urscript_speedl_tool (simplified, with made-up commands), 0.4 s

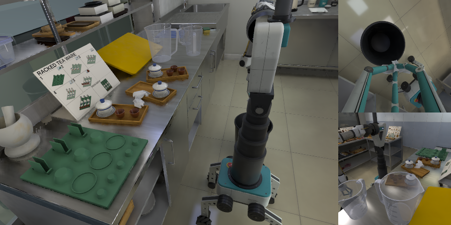R 574 907 1340, 9 95 -31, -2 -31 -95, 1, tips 0 -5 201, 6 4 201, -6 5 201. Base. Camera 1475, -5 59 81, 100 9 0

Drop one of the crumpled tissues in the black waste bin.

speedl(in_tool([0.035, -0.027, 0.056, 0.02, 0.05, 0.09]), a=5)
rq_move(255)
set_thumb([0.000, -0.074, 0.013])
set_index([0.064, 0.037, 0.014])
set_middle([-0.065, 0.037, 0.016])
set_base([0.000, 0.000, 0.000])
